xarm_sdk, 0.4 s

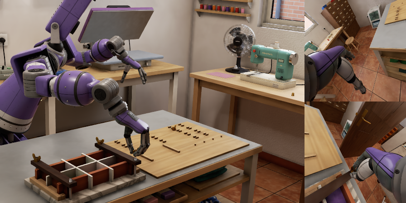R 503 -649 112, 0 0 -100, 98 -22 0, 7, tips 15 34 124, 21 56 126, 4 56 125, -12 50 122. L 455 302 121, 0 0 -100, -100 0 0, 96, tips 15 12 123, 21 -106 124, 4 -106 125, -13 -107 122. Base. Camera 525 -1984 654, 2 96 -27, 100 0 4
right.set_servo_cartesian([502.9, -649.0, 112.3, -180.0, 0.0, 77.2])
right.set_gripper_position(66)
right.move_thumb(15.2, 33.5, 124.2)
right.move_index(20.7, 56.4, 126.0)
right.move_middle(4.3, 55.5, 125.1)
right.move_ring(-12.3, 50.0, 122.0)
left.set_servo_cartesian([455.1, 301.7, 121.4, 179.9, 0.0, -89.9])
left.set_gripper_position(850)
left.move_thumb(15.0, 12.0, 123.1)
left.move_index(21.1, -105.6, 124.2)
left.move_middle(4.0, -106.2, 125.3)
left.move_ring(-12.6, -106.9, 121.5)
base.move(0.0, 0.0, 0.0)

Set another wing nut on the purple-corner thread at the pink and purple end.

right.set_servo_cartesian([502.0, -650.2, 105.4, -180.0, 0.0, 77.2])
right.set_gripper_position(0)
right.move_thumb(16.0, 44.9, 121.0)
right.move_index(20.4, 48.3, 123.2)
right.move_middle(4.6, 51.7, 123.2)
right.move_ring(-12.4, 50.4, 122.0)
left.set_servo_cartesian([455.3, 301.7, 121.2, 179.9, 0.0, -89.9])
